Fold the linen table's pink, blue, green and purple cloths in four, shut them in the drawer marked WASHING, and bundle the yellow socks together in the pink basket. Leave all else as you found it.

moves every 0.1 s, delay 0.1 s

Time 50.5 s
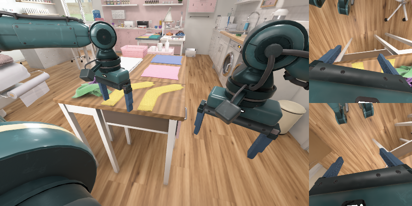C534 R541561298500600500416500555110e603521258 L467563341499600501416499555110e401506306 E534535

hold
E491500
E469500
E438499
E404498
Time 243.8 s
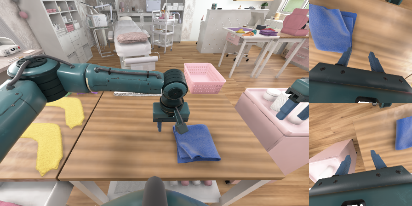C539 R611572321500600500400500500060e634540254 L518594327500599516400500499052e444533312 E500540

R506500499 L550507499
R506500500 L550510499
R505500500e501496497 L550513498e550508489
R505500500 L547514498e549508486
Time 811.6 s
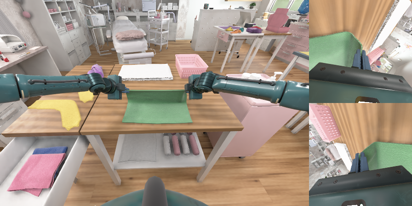C539 R544594390491567574501574433003e603541299 L462595389534563570500426567003e397535296 E500540

R501507483503500500500 L499506482503500500500
R501507483503500500500 L499507482503499500500
R501506483503500500500 L498506483503499500500
R501507482503500500500 L498507483504500501500
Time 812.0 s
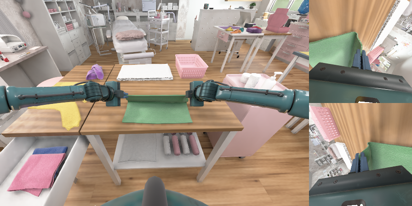C539 R544597383491564577501577436003e608544296 L462597382534560573499423564003e392541292 E500540

R501507482503500500500 L498507483
R501508483503500500500 L498507484503500500500
R501508484503500500500 L498508484503499500500
R501510483503500499500 L499510483503500500500
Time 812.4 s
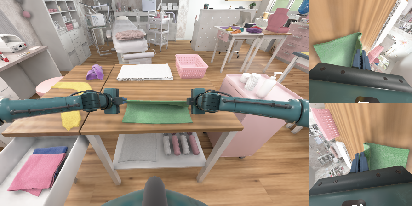C539 R544600375491560579500580440003e611548292 L462600374534556575500420560003e388546287 E500540

R501510483503500499500 L498510484503500500500
R501511484503500500500 L498511484503500500500
R502511484 L498511484
R501511484502500500500e505505494 L498511485502499501500e495509492
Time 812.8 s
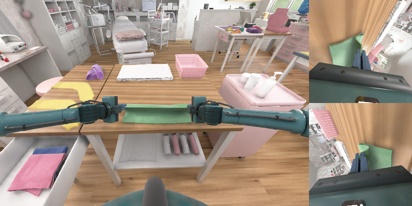C539 R544604368491557582500582443003e614552289 L462605367534553577500418557003e385552282 E500540

R501511484502500500500 L498511485502499501500e496510492
R501511485502500499500 L498512485502500500500e496510491
R502510487502500499500 L499510487502500500500e497510492
R502509490 L499509490e498506495
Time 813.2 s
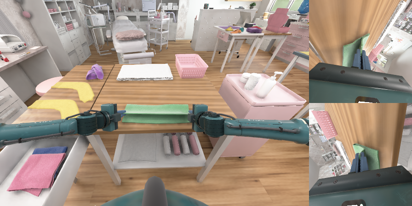C539 R544609361491554583501584445003e615554287 L462609361534551579500416554003e383556279 E500540

R501506494501500500500 L498506494
L498503498
hold
hold
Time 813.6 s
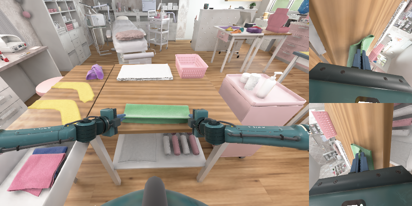C539 R544610359491553584501585447003e615555286 L462610358534550579500416554003e383556278 E500540

R501503500 L500503501501499501500
R500505499 L501504501
hold
hold
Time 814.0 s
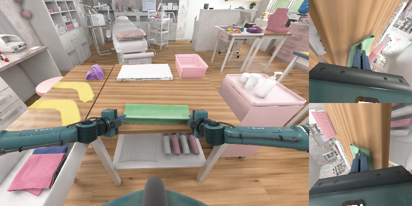C539 R544611359491553584500585447003e615556286 L462611359533550580500415553003e383557279 E500540

L499501500
hold
R500500500501500500515 L499500500501500500515
L500500500
R500500500500500500500 L500500500500500500500
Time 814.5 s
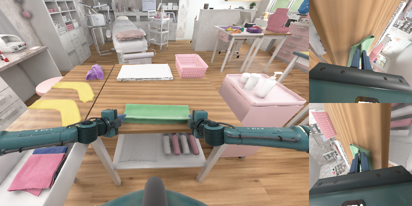C539 R544611359491553585501585447014e615556286 L462612359533549581500415552016e383558278 E500540

hold
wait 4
R499501500 L501500499
hold
hold
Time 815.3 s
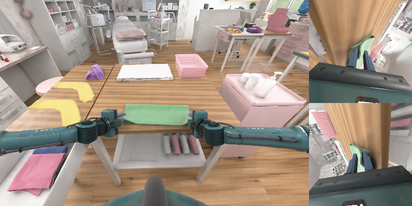C539 R544612359491553584501585447018e615556286 L462612358533549580500415552018e383558278 E500540

hold
R500498495 L498498496
R500495491 L496496492
R501492487 L495493488
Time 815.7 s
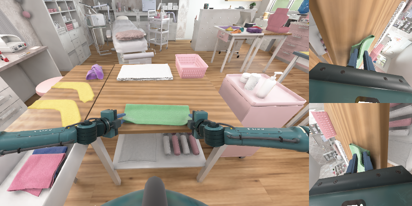C539 R544611357491553584501585447018e615556286 L461611357533549580500415552018e382557277 E500540

R502490485 L494491486
R504488484 L493489486
R503486485 L494487486499500500500
R504486486 L495486487
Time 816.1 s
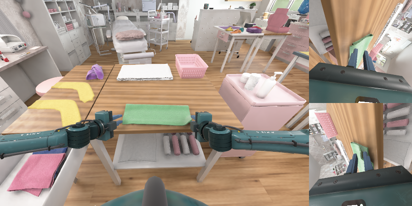C539 R545606350491553584501585447018e619554282 L459606351533550580500415553018e378554272 E500540

R506485487 L495486488
R507485489 L495486489
R508485490 L496486490
R506488492 L497488493
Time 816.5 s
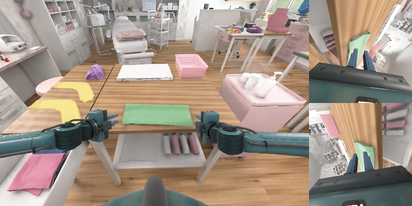C539 R548599345491553584501585447018e623551277 L457600346533550580500415553018e375551268 E500540

R505491495 L498491496
hold
L500499499
hold
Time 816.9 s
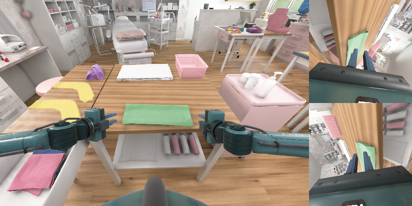C539 R550597344491553584501585447018e624550276 L456598345533550580500415553018e374550266 E500540

hold
L504499502499502503540
L508497504497503507540
R500500500 L513496507494505511540
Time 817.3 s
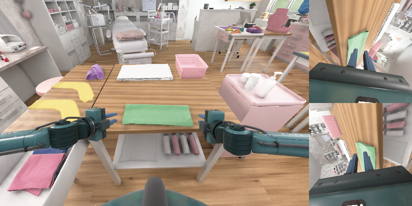C539 R550597344491553584501585447018e624550276 L458597345533553578505416555028e376548269 E500540

L516495508492506513540
L518495509492507514540e520480533
L518496508492507515540
L517497508492507515540
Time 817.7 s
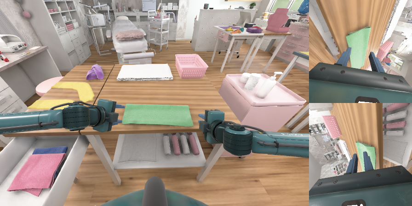C539 R550597344491553584501585447018e624550276 L465595349527568568526427563064e383541282 E500540

L516498507492507514540
L516498507492507514537
L516498508492507515500
L516499508492506515500
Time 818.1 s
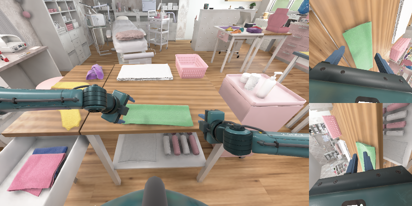C539 R550597344491553584501585447018e624550276 L472594353517580557547443567100e394533294 E500540

L516500508493506514500
L515500508493507514500
L515500507492507514500
L515500507492509512500
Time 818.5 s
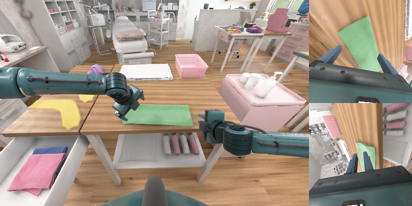C539 R550597344491553584501585447018e624550276 L478594356504589546564462567110e408529303 E500540

L515501508493511509500
L514502508493513506500
L514503507492515504500e518500507
L514505508492516503500e517501506
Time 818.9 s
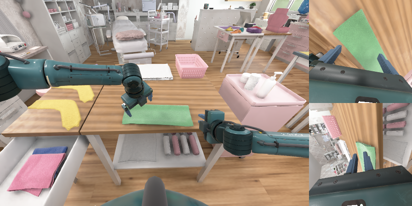C539 R549597344491553584501585447018e624550276 L484595360501594535579478557110e418528307 E500540

L514507508493516503500
L513510508493516503500
L513510508493516503500
L512512507493515503500
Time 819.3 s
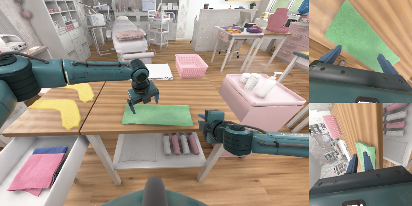C539 R550597344491553584501585447018e624550276 L490599363504597523591487539110e426531310 E500540

L512513508492515503500
L512515508492515503500
L513515508493516503500
L512517507493516503500
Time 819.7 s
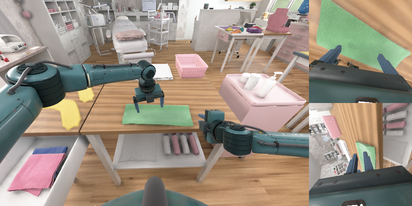C539 R550597344491553584501585447018e624550276 L495605367503599510598496519110e438537312 E500540

L511517507493515503500
L509514506494512502500
L506509504496508501500
L502505502499504501500
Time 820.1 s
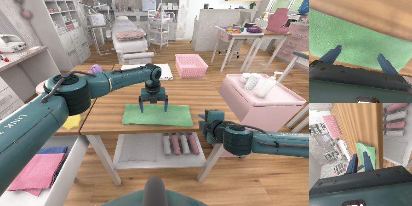C539 R549597344491553584501585447018e624550276 L498610369500600500600500501110e451543312 E500540

hold
hold
hold
hold
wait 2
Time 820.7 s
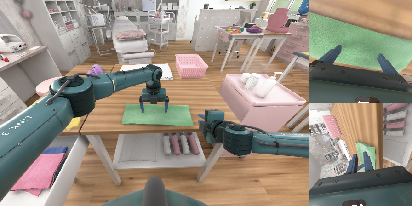C539 R549597344491553584501585447018e624550276 L498611369500600501600500500110e451544312 E500540

L500501500
L500502500
L501503500
L501503500
L500503500
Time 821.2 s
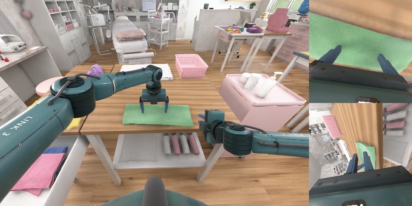C539 R550597344491553584501585447018e624550276 L499612369500600501600500500110e452544312 E500540

L500503500
L500503500
L500503500
L500503500
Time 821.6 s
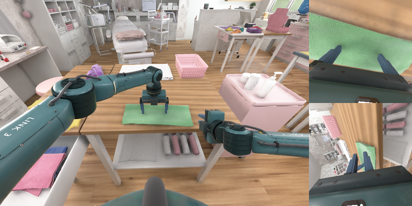C539 R550597344491553584501585447018e624550276 L499613369500600501600500500110e452545311 E500540

L500503500499500499500
L500504500
L500504500500500500500
L501503500
